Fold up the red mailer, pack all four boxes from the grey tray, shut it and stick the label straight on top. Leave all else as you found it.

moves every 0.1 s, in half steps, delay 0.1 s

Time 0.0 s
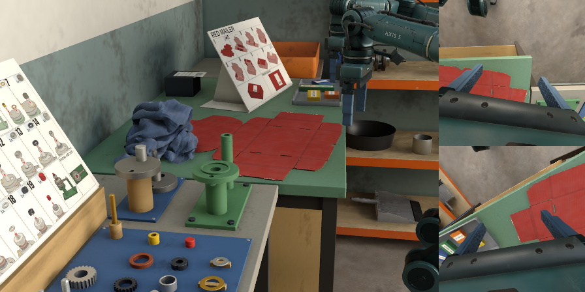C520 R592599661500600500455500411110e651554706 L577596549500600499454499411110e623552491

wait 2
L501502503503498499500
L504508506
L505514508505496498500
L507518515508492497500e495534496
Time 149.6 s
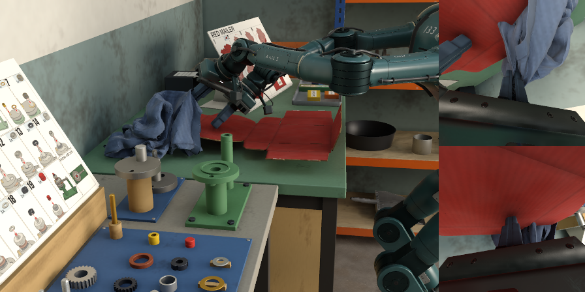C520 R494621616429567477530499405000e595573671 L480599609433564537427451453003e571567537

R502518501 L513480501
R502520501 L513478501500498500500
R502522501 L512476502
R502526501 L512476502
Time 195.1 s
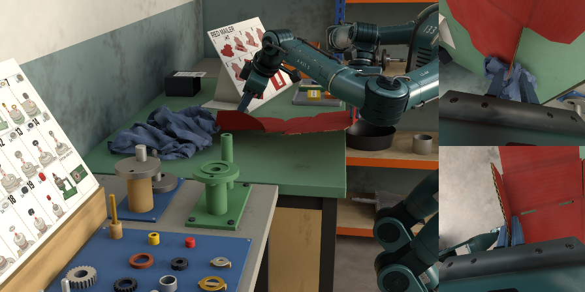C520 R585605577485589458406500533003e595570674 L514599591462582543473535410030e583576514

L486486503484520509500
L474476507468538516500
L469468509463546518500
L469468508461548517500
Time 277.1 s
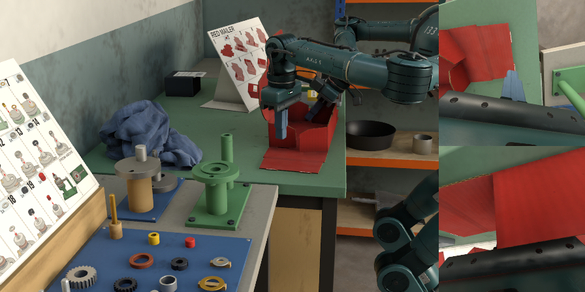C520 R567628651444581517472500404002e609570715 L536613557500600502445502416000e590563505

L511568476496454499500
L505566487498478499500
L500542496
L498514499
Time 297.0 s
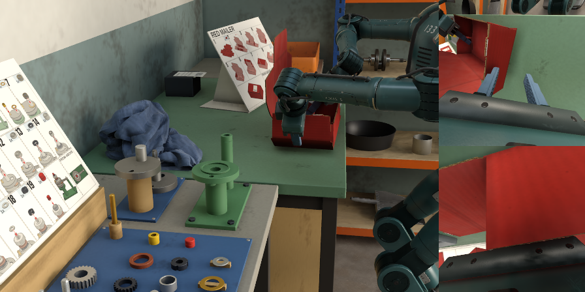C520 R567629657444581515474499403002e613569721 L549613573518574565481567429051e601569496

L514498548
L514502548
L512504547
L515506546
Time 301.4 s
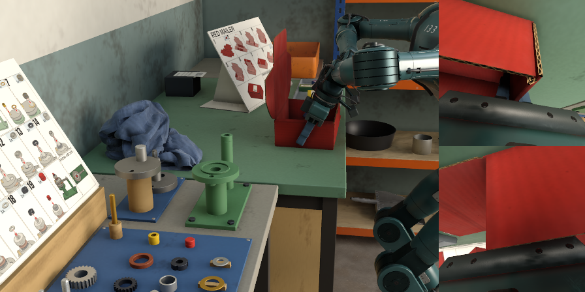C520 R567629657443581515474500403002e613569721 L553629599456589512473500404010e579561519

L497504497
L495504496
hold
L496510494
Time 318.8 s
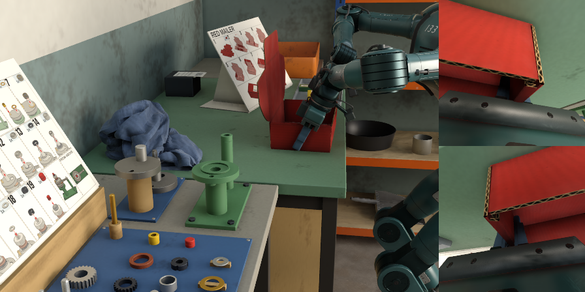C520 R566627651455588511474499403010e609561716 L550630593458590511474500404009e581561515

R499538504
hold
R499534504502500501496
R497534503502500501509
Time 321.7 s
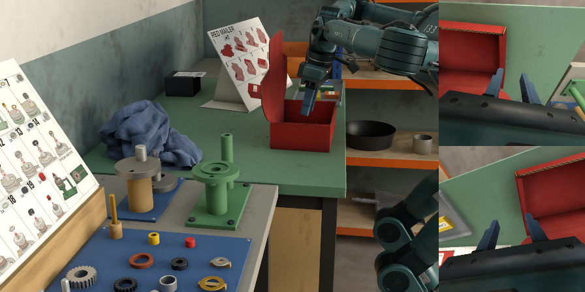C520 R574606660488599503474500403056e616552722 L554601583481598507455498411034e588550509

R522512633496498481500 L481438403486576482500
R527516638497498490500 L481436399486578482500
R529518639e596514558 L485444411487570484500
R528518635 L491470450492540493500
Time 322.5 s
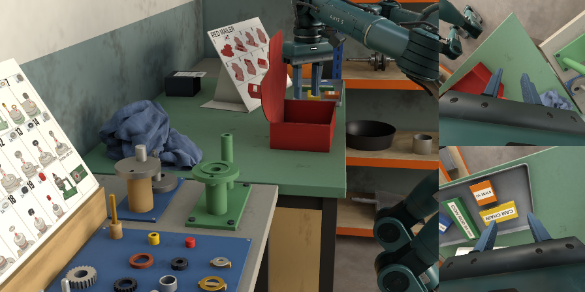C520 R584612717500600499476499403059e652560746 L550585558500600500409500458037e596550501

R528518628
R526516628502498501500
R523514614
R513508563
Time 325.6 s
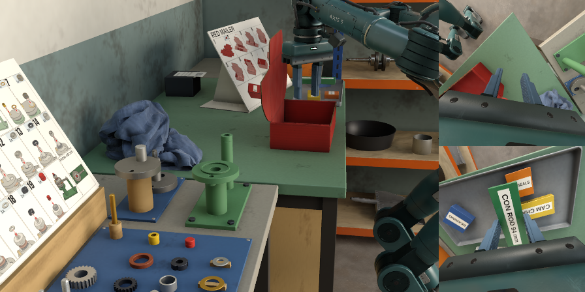C520 R587616728500600501477501403045e657563747 L550585558500600500409500458037e596550501

R470476360 L500502500e502496501
R470476360
R470474360
R470478360498502499500
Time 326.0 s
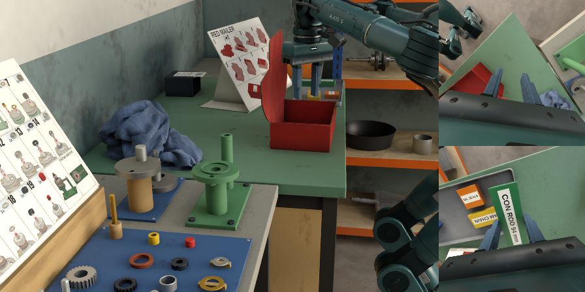C520 R581611701500600501476501403045e643558743 L550585558500600500409500458037e596549502

R467480361
R466484365
R464490364
R463496366499502502500e415484408
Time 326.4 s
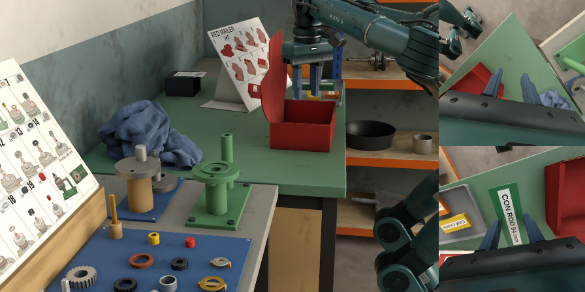C520 R575607671501600501476501403045e622555729 L550585558500600500409500458037e596550502

R460502367e421488397
R458504369e432492393
R457508370
R457508370
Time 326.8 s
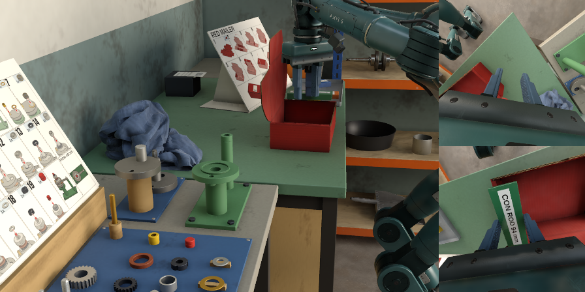C520 R567607643501600501475501403045e605553707 L550585558500600500409500458037e596549501

R457508370
R456506374
R458506379
R473504425
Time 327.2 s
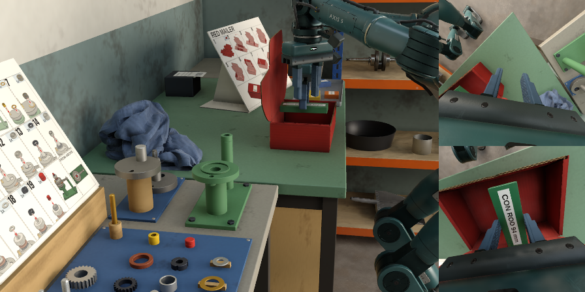C520 R558609614501600501475501403045e596554679 L550585558500600500409500458037e596549501

R490502477
hold
hold
hold
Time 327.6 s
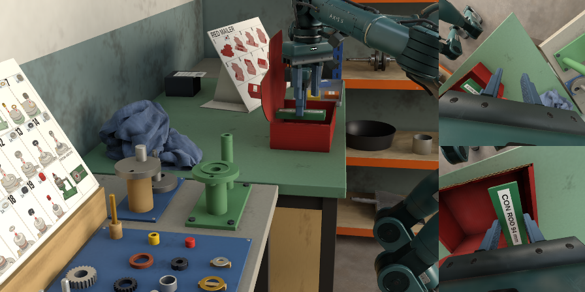C520 R555609605500600501475500403045e595555668 L550585558500600500409500458037e596549501

hold
hold
R499498502
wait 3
R499538502500502500500
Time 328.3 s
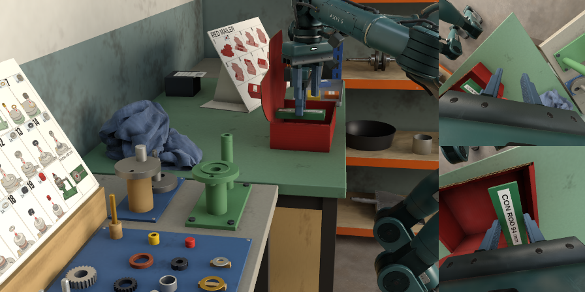C520 R555609605500600501475501403045e595555668 L550585558500600500409500458037e596549501

R499574502498504499500
R501586503
R501576503500502500500
R501558503
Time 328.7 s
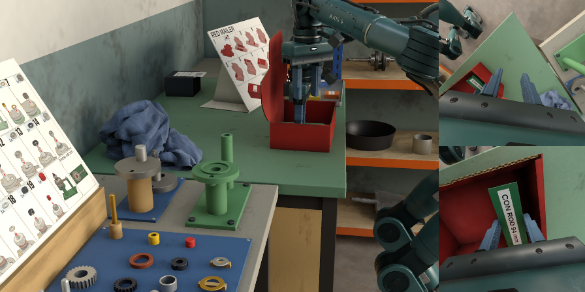C520 R555622605500600500473500404045e595562669 L550585558500600500409500458037e596549501

R500538500500502500510
R499518502500500500507
R500514500500500500500
R500500500
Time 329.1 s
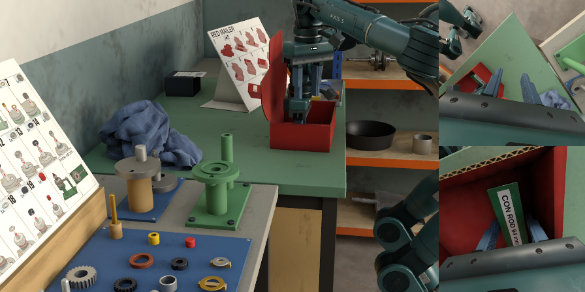C520 R555631606500600500472500404053e595566669 L550585558500600500409500458037e596549501

hold
hold
hold
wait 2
R501500498
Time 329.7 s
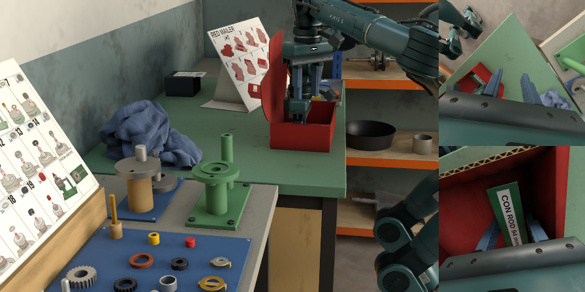C520 R555631606500600500472500404053e595566669 L550585558500600500409500458037e596549501

hold
hold
hold
R502450501
R504400501
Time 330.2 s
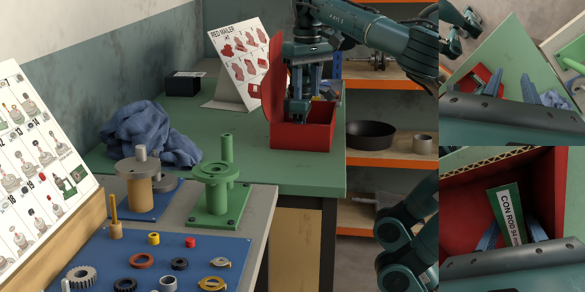C520 R555630605500600500472500404053e595566669 L550585558500600500409500458037e596549501

R505384508
R512404524501502503517
R521438568502506505500
R530474614503510510500
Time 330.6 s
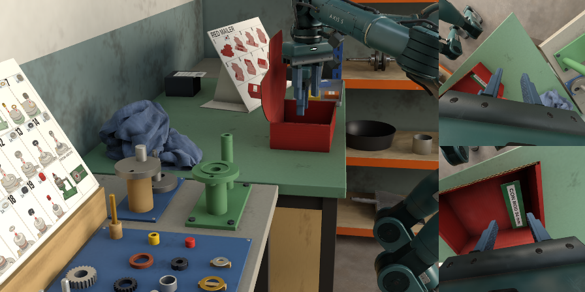C520 R558607612498600501470500405067e596553678 L550585557500600500409500458037e596549501

R536494638504512512500
R538498643507512511500
R538500643507512511500e561484628
R538500643507512511500
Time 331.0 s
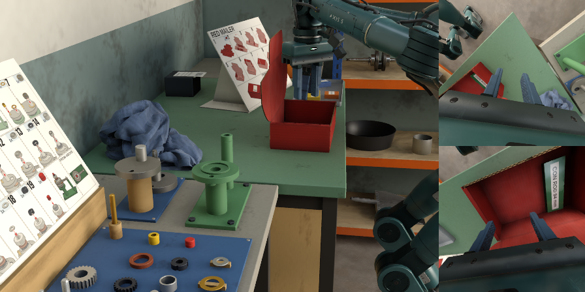C520 R565606642488599505462500407070e606550707 L550585558500600500409500458037e596550501

R539502641505514508500
R539504641503516508500
R537506640504518506500
R537510638503522503500
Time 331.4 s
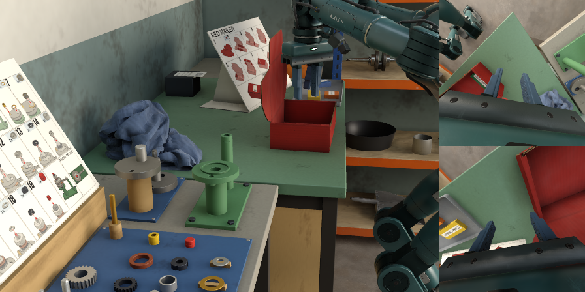C520 R572606669482598508453499412070e619550725 L550585558500600500409500458037e596550501

R537512638502526501500
R537514634503528499500e599516555
R537514634503528499500e599516544
R538514632501528498500e596520534
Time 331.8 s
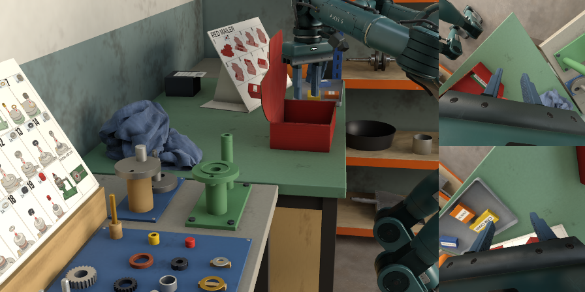C520 R580608698484598513437500422070e641554741 L550585558500600500409500458037e596550501

R537514634500528500500
R537514634500528500500
R538512632501528498500
R538512632503530499500
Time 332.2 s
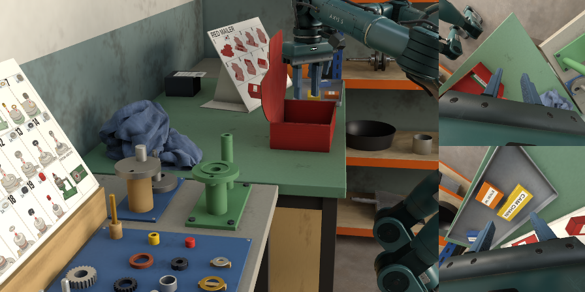C520 R589611730487598516421500439070e666561748 L550585558500600500409500458037e596550501

R536512631502530501500
R537514634500528500500
R537514634500528500500
R534512624503526499500
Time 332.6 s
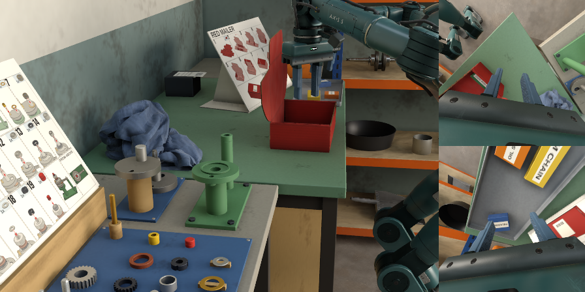C520 R595614755491598517411500455070e675564748 L550585558500600500409500458037e596550501

R522506577503516499500
R505502526502506501500
hold
hold
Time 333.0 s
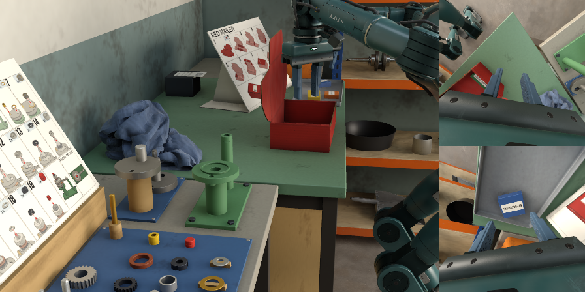C520 R599615769493598519407500464070e678565748 L550585558500600500409500458037e596550501

hold
hold
hold
R498500499
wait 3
R500534496
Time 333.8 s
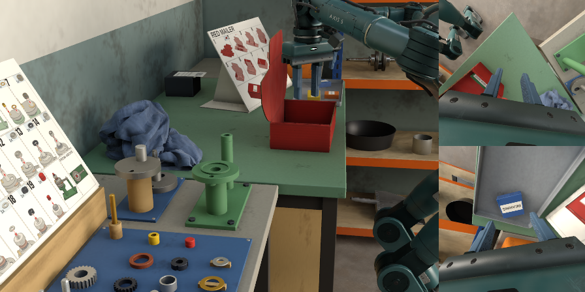C520 R599615769492598520407500464070e677565748 L550585558500600500409500458037e596550502

R500566494
R501574496e499504497
R501556498e496500500
R499530497e496500500
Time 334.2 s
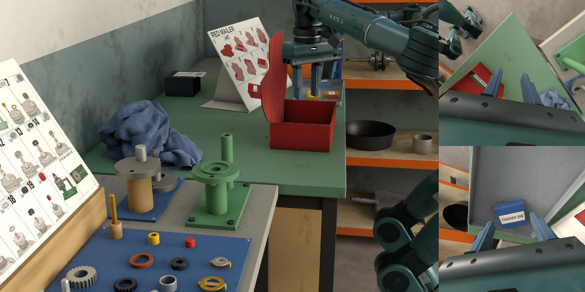C520 R599626768493598519407500464070e677566748 L550585558500600500409500458037e596550501

R500510500e498502499
R500502500
R500500500500500500481
hold
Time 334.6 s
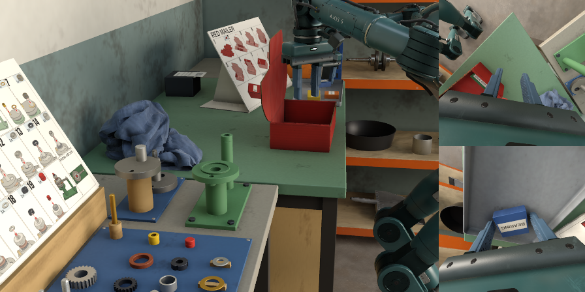C520 R599630768493598519407500464070e677566748 L550586558500600500409500458037e596549501

hold
hold
hold
hold
R500500500500500500492
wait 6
R502500501
hold
hold
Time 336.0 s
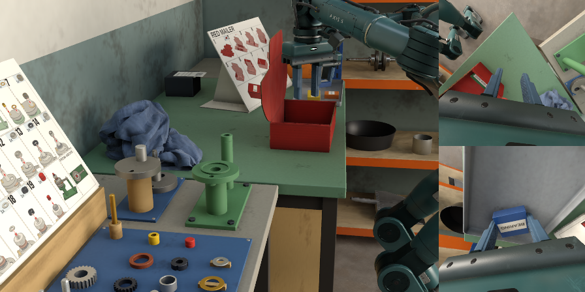C520 R599630768493598519407500464055e677566748 L550585558500600500409500458037e596549501

hold
R497464497500498500500
R495430485500496500500
R485430449500488500500
R474456411500480500500
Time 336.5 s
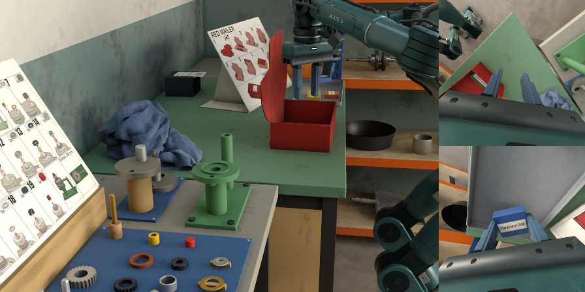C520 R598623766492598519407500463055e677565748 L550585558500600500409500458037e596549501

R466470382500472500500
R462476368500468500500e458484499
R461480361498468499500e445478498
R460480358498468499500e431478495
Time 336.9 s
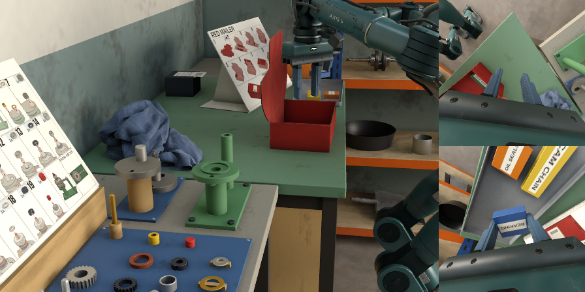C520 R592615743489598518416500446055e672563748 L550585558500600500409500458037e596549501

R462482364500468500500e423478490
R462482364500468500500e414478484
R461482361498466499500e403474474
R460482358498466499500e399472466
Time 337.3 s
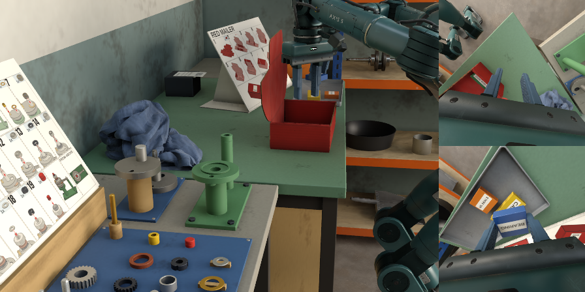C520 R584611713485598515431501427055e655558746 L550585558500600500409500458037e596549501

R461480361499468502500e397472455
R461480361499468502500e395476443
R459486367498472499500e399480434
R454492367498474499500e399486421
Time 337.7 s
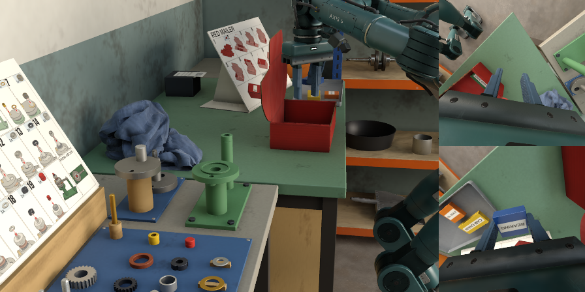C520 R576607683482598511451500413055e633552736 L550585558500600500409500458037e596549501

R450500372499478502500e407492413
R448506373499482502500e414494405
R445510374499484502500
R448512384499488502500
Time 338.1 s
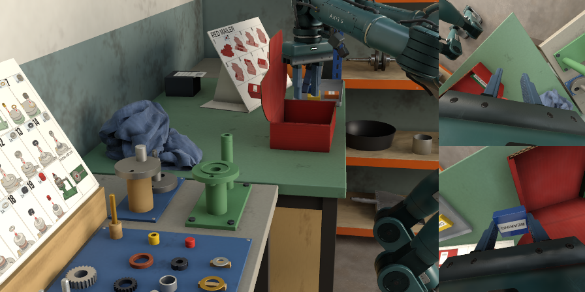C520 R566607655481598507466500406055e612550717 L550585558500600500409500458037e596549501

R467508428499492502500 L500500500
R488502476
R495498502
hold
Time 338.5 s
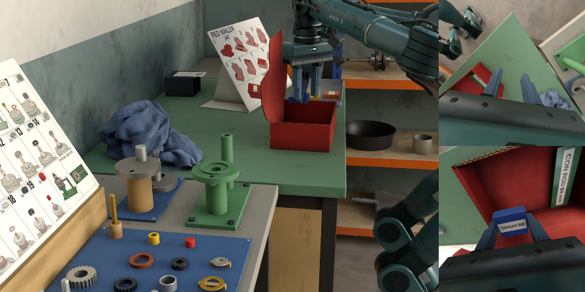C520 R559609638480598506473500404055e603551703 L550585558500600500409500458037e596549501

R497506501
R497536501
R496570500500496500500
R494584498
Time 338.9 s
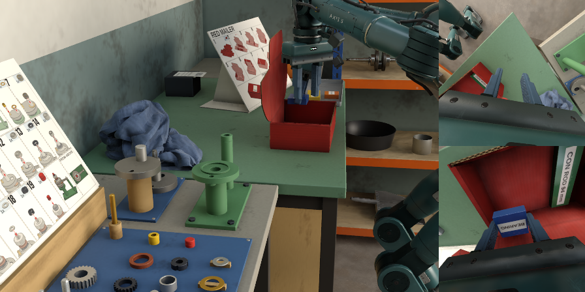C520 R558612639480598506473500404055e603552703 L550585558500600500409500458037e596549501

R494576498500496500500
R498556499
R500536500500498500510
R500518500500500500507
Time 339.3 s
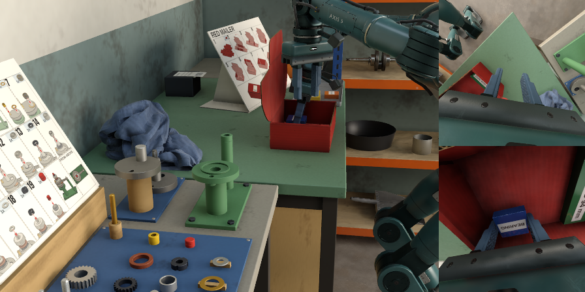C520 R558628638480598505475500403055e601561702 L550585558500600500409500458037e596549501

hold
hold
hold
hold
R502454501
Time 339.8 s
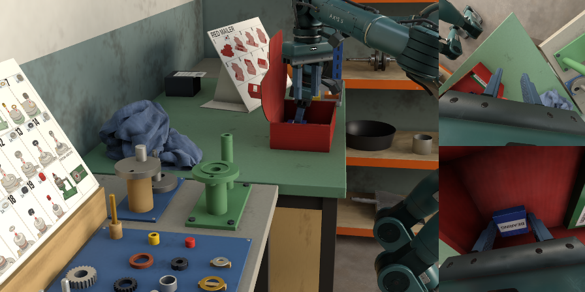C520 R558630638480598505475500403062e601562702 L550585558500600500409500458037e596549501

R504410501
R505394504
R510402514500500496500
R527434549498498489500
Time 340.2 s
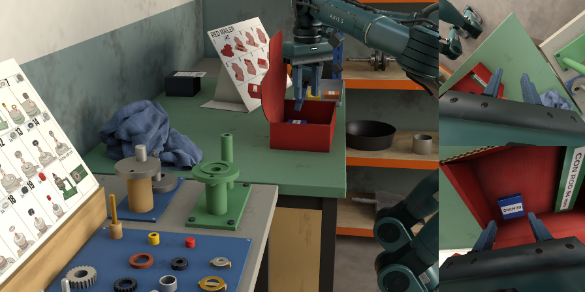C520 R558612639480598505476500403062e603554703 L550585558500600500409500458037e596549501

R542468587496498483500
R551490609494500481500e560502589
R555500615494500481500e569506588
R557506616496498481500e575512584
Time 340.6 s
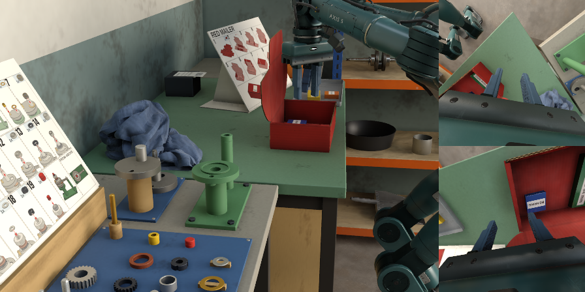C520 R567605658491600502476499403062e612551717 L550585558500600500409500458037e596549501

R557512614497498486500e582516578
R559516616499498491500
R559520616
R556520611501498498500
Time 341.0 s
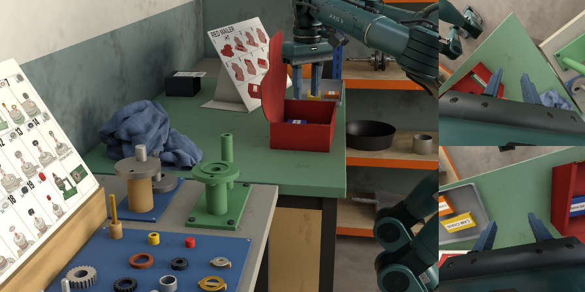C520 R579608683499600499478499403062e630554735 L550585558500600500409500458037e596549501

R554522610501496498500
R556522611
R556520611
R555520609502498501500
